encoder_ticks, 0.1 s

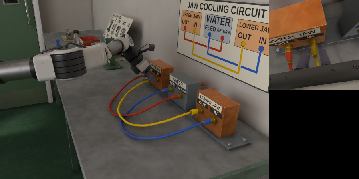R joints 13 97 -95 77 -113 64 58, 919 292 928, 59 15 -80, 24 -97 -1, 25. Torso joints 600. Base. Camera 693 -759 1334, 12 91 -39, 99 -14 -1
2198,3153,967,2926,767,2774,2705,25,600,0,0,2048

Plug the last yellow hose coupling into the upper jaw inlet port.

2198,3153,967,2927,767,2775,2706,27,600,0,0,2048
